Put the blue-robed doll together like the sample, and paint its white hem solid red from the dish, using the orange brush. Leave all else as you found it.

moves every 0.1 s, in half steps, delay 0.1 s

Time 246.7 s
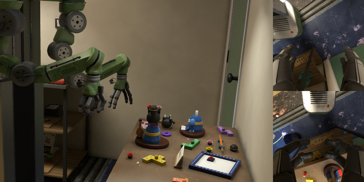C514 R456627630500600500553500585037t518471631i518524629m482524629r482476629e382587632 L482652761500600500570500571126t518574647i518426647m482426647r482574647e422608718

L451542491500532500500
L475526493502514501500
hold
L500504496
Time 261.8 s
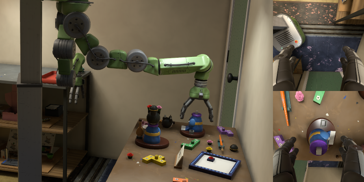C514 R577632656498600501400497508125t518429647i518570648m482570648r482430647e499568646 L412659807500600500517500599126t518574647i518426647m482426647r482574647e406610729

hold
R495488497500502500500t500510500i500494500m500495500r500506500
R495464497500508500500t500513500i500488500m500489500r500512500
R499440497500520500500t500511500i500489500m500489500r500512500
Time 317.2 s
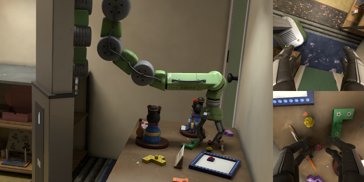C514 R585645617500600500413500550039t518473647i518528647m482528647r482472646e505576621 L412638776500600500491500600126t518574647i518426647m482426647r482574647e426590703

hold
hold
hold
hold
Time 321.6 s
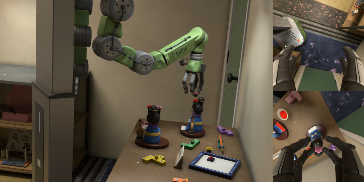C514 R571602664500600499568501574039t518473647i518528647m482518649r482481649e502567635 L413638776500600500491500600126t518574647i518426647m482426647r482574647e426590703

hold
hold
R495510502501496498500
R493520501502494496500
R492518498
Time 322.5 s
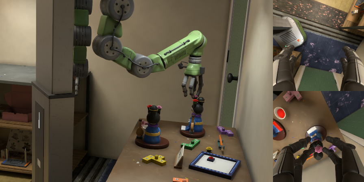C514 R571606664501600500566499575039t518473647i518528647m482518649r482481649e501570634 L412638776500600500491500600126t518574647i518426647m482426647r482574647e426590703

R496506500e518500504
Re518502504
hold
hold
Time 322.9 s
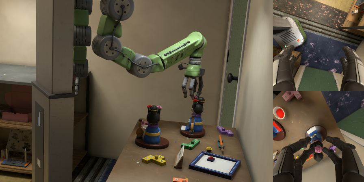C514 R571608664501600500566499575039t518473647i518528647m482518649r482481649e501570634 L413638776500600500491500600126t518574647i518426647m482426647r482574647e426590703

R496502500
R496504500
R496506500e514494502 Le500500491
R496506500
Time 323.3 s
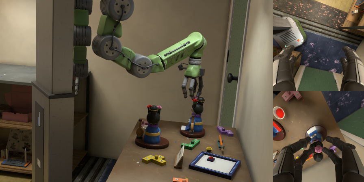C514 R571608664501600500566499575039t518473647i518528647m482518649r482481649e500570634 L412638776500600500491500600126t518574647i518426647m482426647r482574647e426590703

hold
hold
Rm500492498
Rt500493502i500507502m500501501r500499501
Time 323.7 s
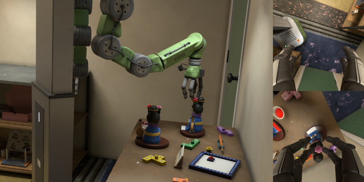C514 R571609664501600500566499575039t518473647i518528647m482518649r482481649e500569634 L412638776500600500491500600126t518574647i518426647m482426647r482574647e426590703

Rt500482504i500522504m500522504r500478504
Rt500464502i500534502m500543501r500457501
Rt500465498i500536498m500549496r500451496
Rt500475496i500526496m500535493r500466493
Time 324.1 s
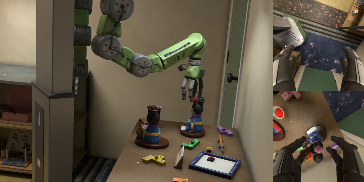C514 R571609664501600500566499575081t518452651i518548651m482539653r482460653e500570634 L413638776500600500491500600126t518574647i518426647m482426647r482574647e426590703

Rt500488497
hold
Rt500498499
Rm500501500r500499500
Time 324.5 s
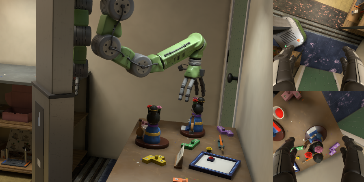C514 R571609664501600500566499575126t518427647i518574647m482573647r482427647e500569634 L412638776500600500491500600126t518574647i518426647m482426647r482574647e426590703

R496496500t500504500i500497500m500497500r500503500
R496480500498502499500t500510500i500492500m500491500r500509500
R496462498498504499500t500512500i500489500m500488500r500512500
R501456489500508500500t500510500i500489500m500489500r500511500e525460503 Le500500491
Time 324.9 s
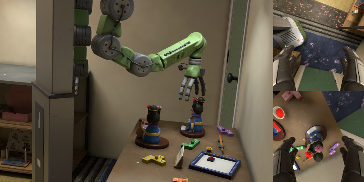C514 R571607664502600500566499575123t518431647i518570647m482569647r482431647e500568634 L413638776500600500491500600126t518574647i518426647m482426647r482574647e426590703

R507460479500514500500t500507500i500490500m500489500r500511500e525456498 Le500502491
R516476465499520502500t500505500i500490500m500489500r500511500e529468494 Le500502491
R524498452499524502500t500505500i500490500m500489500r500511500e535482492 Le500502491
R535520439500532500500t500506500i500490500m500488499r500511499e539504487
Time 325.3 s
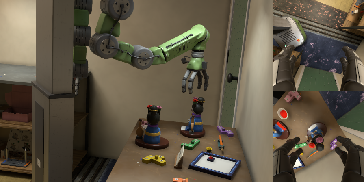C514 R574599659501600500573499568097t518443647i518556647m482555647r482446647e502560633 L412638776500600500491500600126t518574647i518426647m482426647r482574647e426591703

R541538431500542500500t500507500i500490497m500488494r500512494e545520483
R541548429500548500500t500508500i500489493m500488489r500512489 Le501494489
R540554428500550500500t500508498i500488487m500488486r500512486
R539558430501552498500t500508495i500488487m500489490r500511490
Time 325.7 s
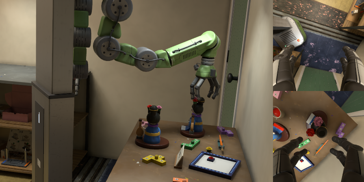C514 R583606645500600500590500543075t518451647i518542644m482538641r482462641e507563630 L413638776500600500491500600126t518574647i518426647m482426647r482574647e426591703

R538562432499552497500t500509491i500489491m500490495r500510495
R537562433499548497500t500509488i500490496m500491498r500509498
R534564436500544500500t500511489i500491499m500494499
R530562444501536498500t500509493m500495499r500505499
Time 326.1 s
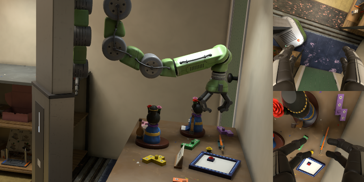C514 R592620630499600500600501507048t518464638i518527631m482525631r482475631e513569625 L412638776500600500491500600126t518574647i518426647m482426647r482574647e426590703

R526560453499528497500t500508497i500495500m500496500r500504500
R515550467499518497500t500508499
R506536483499508497500
R498520495t500504500
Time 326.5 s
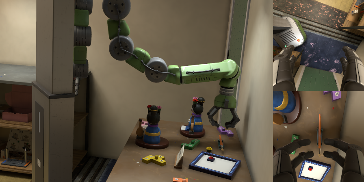C514 R599632619499600501599501485029t518475631i518520631m482520631r482480631e519571621 L413638776500600500491500600126t518574647i518426647m482426647r482574647e426590703

Rt500499500i500498500m500499500r500501500
Rt500502499i500494498m500495498r500505498
Rt500502500i500500499m500499500r500499500
R496502500i500502500m500501500r500499500e525502498 Le500510491
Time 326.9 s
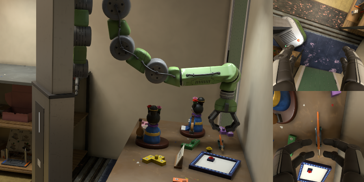C514 R599635618500600500599500484025t518478631i518519631m482519631r482481631e519572621 L412638776500600500491500600126t518574647i518426647m482426647r482574647e426590703

R496514500i500503501r500498501
R494528499500502500500
R495538497
R495544497
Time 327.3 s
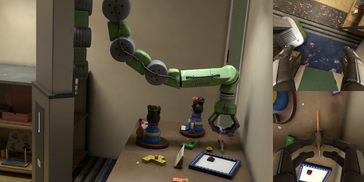C514 R600638618500600500599500484023t518480631i518519631m482519630r482481631e519574621 L413638776500600500491500600126t518574647i518426647m482426647r482574647e426592703

R494542499
R494538499
R494530499
R495520502
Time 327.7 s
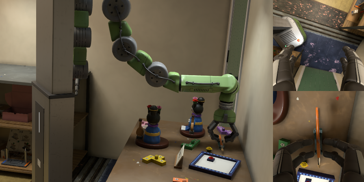C514 R599648618499600500599501483023t518480631i518519631m482519630r482481631e520576621 L413638776500600500491500600126t518574647i518426647m482426647r482574647e426592703

R495508502
hold
R494500499498500499500
hold
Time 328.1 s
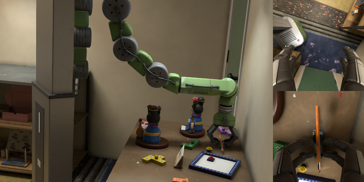C514 R599651618500600500599500483023t518480631i518519631m482519630r482481631e520576621 L413638776500600500491500600126t518574647i518426647m482426647r482574647e426592703

hold
Rt500504500i500497500m500498500r500503500
Rt500506500i500495500m500495500r500505500
Ri500495500r500505500
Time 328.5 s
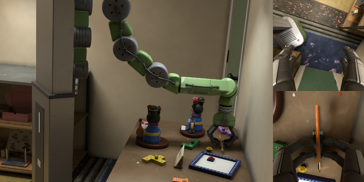C514 R599651618500600500599500483019t518483631i518518631m482518630r482482631e520576621 L413638776500600500491500600126t518574647i518426647m482426647r482574647e426592703

Rt500504500i500495500m500495500r500505500
Ri500495500m500495500r500505500
Rt500503500i500495500m500495500r500505500
Rt500500499i500497498m500498499r500503498
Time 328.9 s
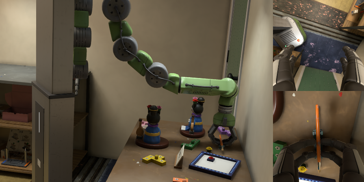C514 R599651618500600500599500483009t518487631i518512631m482513631r482488631e520576621 L412638776500600500491500600126t518574647i518426647m482426647r482574647e426592703

Rt500505496i500491494m500491495r500510494
Rt500509493i500485490m500485490r500516489
Rt500510493i500484490m500483489r500517489
R493496501t500508495i500487492m500486491r500515491
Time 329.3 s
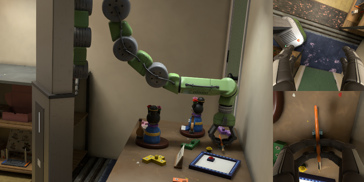C514 R600650618500600500599500483005t518489629i518510629m482511629r482490629e520576621 L412638776500600500491500600126t518574647i518426647m482426647r482574647e426592703

R493478501i500486492m500485491
R496454500501494498500
R491432500507464499500t500508495
R484420501511432501500
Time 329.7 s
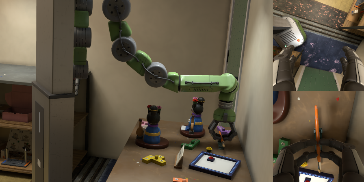C514 R599644618501600501599500488005t518489629i518510629m482510629r482490629e519576621 L413638776500600500491500600126t518574647i518426647m482426647r482574647e426592703

R476422504512414503500
R469432506513408506500
R459444508514408508500e524454491 Le500500491
R454456510513408510500
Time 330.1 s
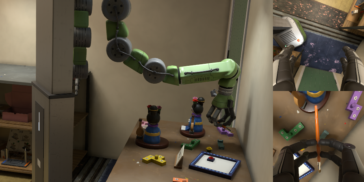C514 R594628619496599509587499549005t518489629i518510629m482510629r482490629e517572619 L412638776500600500491500600126t518574647i518426647m482426647r482574647e426592703

R448468512509406513500
R446478513509406515500
R445484514506406516500
R444488516503406517500
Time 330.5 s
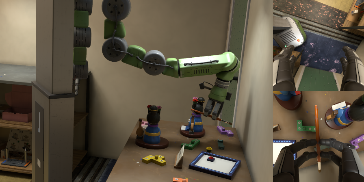C514 R584622621481598508536500593005t518489629i518510629m482510629r482490629e516563620 L412638776500600500491500600126t518574647i518426647m482426647r482574647e426592703

R442490515501406518500
R444488516497406516500e504458524 Le500500491
R445488519495408515500
R445488519493408515500e486484526 Le500502491
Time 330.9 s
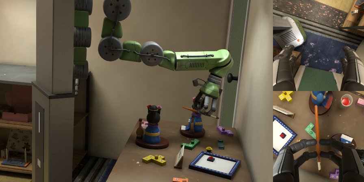C514 R573619624470595489467501594005t518489629i518510629m482510629r482490629e512555625 L413638776500600500491500600126t518574647i518426647m482426647r482574647e426592703

R445486519490408513500e471508524
R445484519488408512500e458522520
R445482519487408509500e446528513
R445482519485410509500e437536502 Le501494489
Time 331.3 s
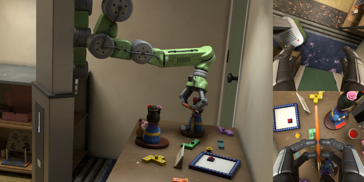C514 R563615627479591463414501551005t518489629i518510629m482510629r482490629e501554629 L412638776500600500491500600126t518574647i518426647m482426647r482574647e426593703

R444480521484412506500e433540493
R444482521486416502500e428546480 Le500498491
R445490519487420500500i500486491m500485489e426552468 Le500498491
R443498518486422498500e426544455 Le500494491
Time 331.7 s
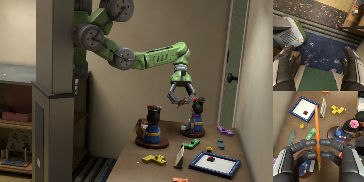C514 R553610631508585448401501488005t518489629i518510629m482510629r482490629e481562626 L412638776500600500491500600126t518574647i518426647m482426647r482574647e426593703

R442514517486424496500e427538442 Le500494491
R442528515488426497500e432542432 Le500494491
R444542512491430496500e437548422 Le500494491
R447550509492434494500
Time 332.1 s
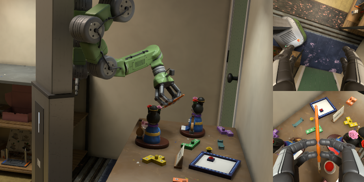C514 R542614634539580454423500436005t518489629i518510629m482510629r482490629e463570611 L412638776500600500491500600126t518574647i518426647m482426647r482574647e426591703

R456550509494452493500
R464544506497472497500
R478526505500488500500
R489510504
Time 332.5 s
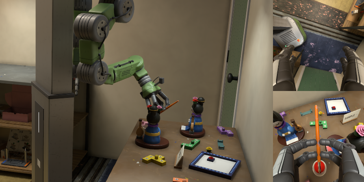C514 R535623635555576466447500415005t518489629i518510629m482510629r482490629e456572594 L412638776500600500491500600126t518574647i518426647m482426647r482574647e426591703

hold
R495500502
R495502502
R497514503
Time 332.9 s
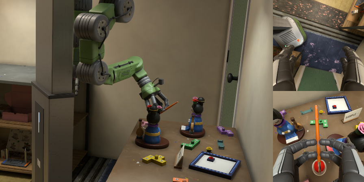C514 R535624636555577466447500415005t518489629i518510629m482510629r482490629e456572593 L413638776500600500491500600126t518574647i518426647m482426647r482574647e426591703

R499526502e494528522 Le500496491
R499532502e493536521 Le500494491
R497530503e493530519 Le501494489
R494528504
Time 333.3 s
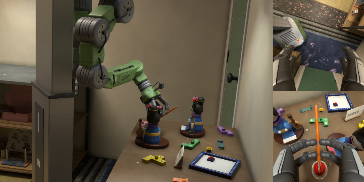C514 R535629636555577466447500415005t518489629i518510629m482510629r482490629e455576594 L413638776500600500491500600126t518574647i518426647m482426647r482574647e426591703

R494526504
R495520502
R495512502
R495508502
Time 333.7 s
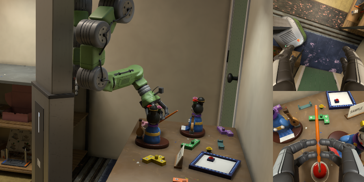C514 R535634636555577466447500415005t518489629i518510629m482510629r482490629e456578594 L412638776500600500491500600126t518574647i518426647m482426647r482574647e426590703

hold
hold
hold
hold
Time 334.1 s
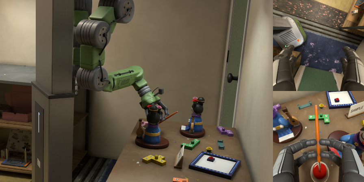C514 R535635636555577466447500415005t518489629i518510629m482510629r482490629e456578594 L412638776500600500491500600126t518574647i518426647m482426647r482574647e426590703

Rt500507496m500484489
R494500504
hold
hold
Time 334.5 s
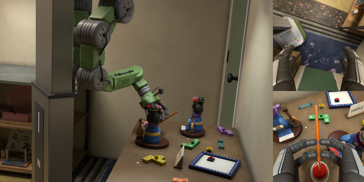C514 R535635636555577466447500415005t518489629i518510629m482510629r482490629e456578594 L412638776500600500491500600126t518574647i518426647m482426647r482574647e426590703

hold
R495478502
R494458504500504500500
R498452508501514498500e506514531 Le500496491
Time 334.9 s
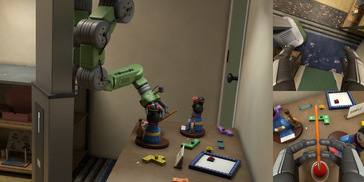C514 R535632636554577466447500415005t518489629i518510629m482510629r482490629e456578594 L413638776500600500491500600126t518574647i518426647m482426647r482574647e426590703

R505460513505530498500e520524553
R512478521510556498500e512514545 Le500506491
R518496528511578494500e561516612
R522504530512592492500e575518620
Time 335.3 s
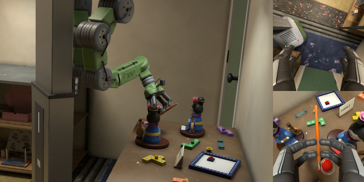C514 R537625638544578456424507435005t518489629i518510629m482510629r482490629e460579602 L412638776500600500491500600126t518574647i518426647m482426647r482574647e426591703

R522506530512594488500e578510608
R518508524510594487500e578492593 Le500498491
R518510524509592484500e580470581 Le500502491
R516510523506592483500
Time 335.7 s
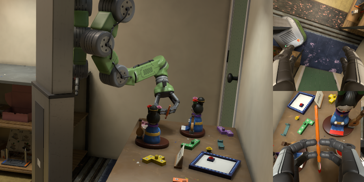C514 R542627644514580442402518501005t518489629i518510629m482510629r482490629e475580623 L413638776500600500491500600126t518574647i518426647m482426647r482574647e426591703

R516510523504590482500
R520514524500580485500
R518514524499566488500
R508510517501538494500
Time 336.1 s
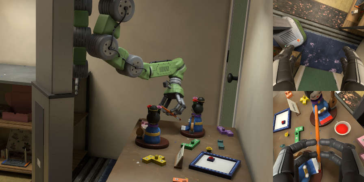C514 R546630649486581442424529558005t518489629i518510629m482510629r482490629e491571636 L412638776500600500491500600126t518574647i518426647m482426647r482574647e426591703

R497504507502514496500
R491500500
hold
hold
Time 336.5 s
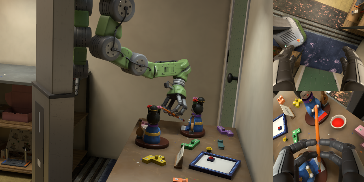C514 R547630650482581445432530567005t518489629i518510629m482510629r482490629e495569638 L412638776500600500491500600126t518574647i518426647m482426647r482574647e426591703

hold
R495516506500498500500e518508508
R491532509501498503500e517514510
R490530507e517516510
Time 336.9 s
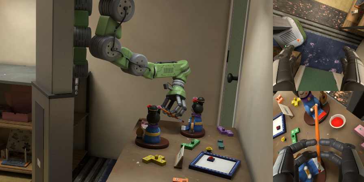C514 R547633651481581445432530567005t518489629i518510629m482510629r482490629e495569639 L413638776500600500491500600126t518574647i518426647m482426647r482574647e426591703

R493520506e516512509
R498510504e516506508
R500504496e517502506
R495500473e506496492
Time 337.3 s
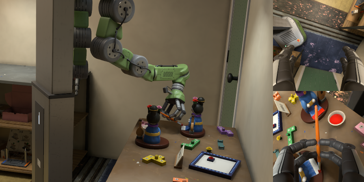C514 R546637652481581445431529566005t518489629i518510629m482510629r482489629e496571640 L412638776500600500491500600126t518574647i518426647m482426647r482574647e426592703

R488500450e492496479 Le500494491
R484502440e485502471 Le500500491
R485500442
R491500463
